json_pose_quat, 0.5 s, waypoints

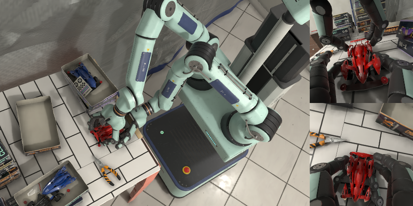R 628 -118 46, 43 -2 -90, 11 -99 7, 66, tips 0 -45 177, 15 43 178, -15 44 178. L 575 -121 19, 98 0 -21, -4 -99 -15, 94, tips 0 47 178, 15 -93 177, -15 -46 178. Camera 978 395 1547, -38 -31 -87, -83 52 17
{"right": {"position": [0.628, -0.118, 0.046], "rotation": [0.024, 0.973, 0.063, 0.222], "gripper": 0.066, "thumb": [0.000, -0.045, 0.177], "index": [0.015, 0.043, 0.178], "middle": [-0.015, 0.044, 0.178]}, "left": {"position": [0.575, -0.121, 0.019], "rotation": [0.045, -0.777, 0.060, -0.626], "gripper": 0.094, "thumb": [0.000, 0.047, 0.178], "index": [0.015, -0.093, 0.177], "middle": [-0.015, -0.046, 0.178]}}

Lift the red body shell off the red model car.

{"right": {"position": [0.628, -0.118, 0.097], "rotation": [0.024, 0.973, 0.063, 0.221], "gripper": 0.051, "thumb": [0.000, -0.031, 0.175], "index": [0.015, 0.034, 0.176], "middle": [-0.015, 0.034, 0.177]}, "left": {"position": [0.574, -0.120, 0.015], "rotation": [0.048, -0.779, 0.062, -0.622], "gripper": 0.079, "thumb": [0.000, 0.037, 0.176], "middle": [-0.015, -0.027, 0.176]}}
